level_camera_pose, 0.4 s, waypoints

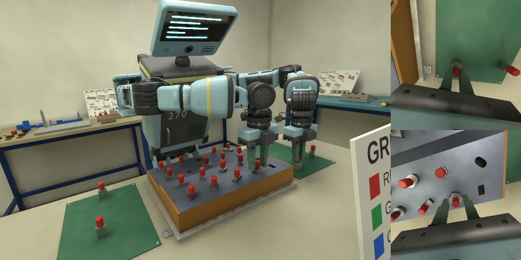R 168 284 533, 0 100 0, 90 0 44, 34. L 354 330 658, 0 100 1, 92 -1 38, 15. Base. Camera 378, -2 29 96, 100 7 0
R542571383500600500590500544034 L589583414500600501592499538015 B500500500

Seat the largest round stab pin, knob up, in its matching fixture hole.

R535557381500600500589500545034 L586568415500600500592500540011
